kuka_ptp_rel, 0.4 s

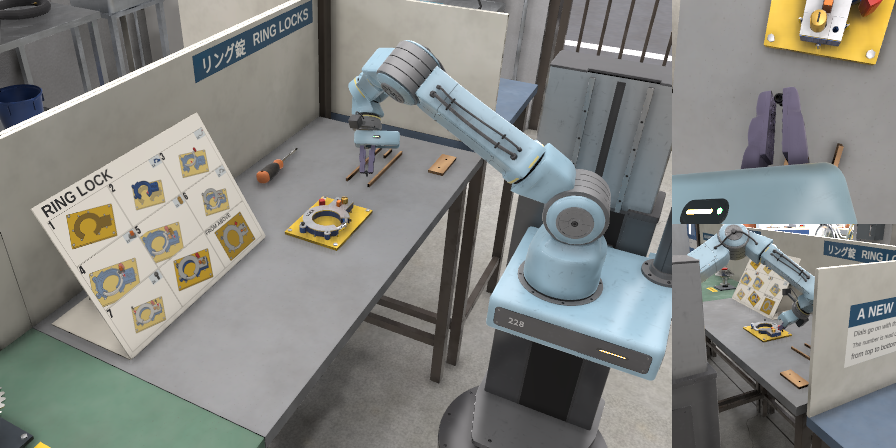R joints 82 56 -50 89 12 124 -31, -19 -486 926, 62 27 -74, 37 -93 -3, 8. Torso joints 497. Camera 1214 113 1679, -73 -40 -55, -48 88 0

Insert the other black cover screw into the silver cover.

PTP_REL {A1 8.80, A2 5.13, A3 19.45, A4 -15.16, A5 -13.82, A6 17.42, A7 -2.54}
GRIP(0.0)
